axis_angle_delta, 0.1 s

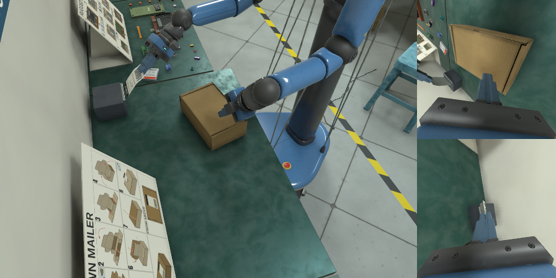R 676 -138 172, 84 19 -51, 53 -10 84, 0. L 505 150 127, 25 -56 -79, 4 82 -57, 0. Base. Camera 855 728 870, -27 -54 -80, -88 47 -2

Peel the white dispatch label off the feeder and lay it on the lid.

right position: -3.7 3.8 0.4; rotation: 0.01 0.03 1.00 3.1; gripper: 0.0
left position: 0.1 0.0 0.0
base: 0.0 0.0 0.0
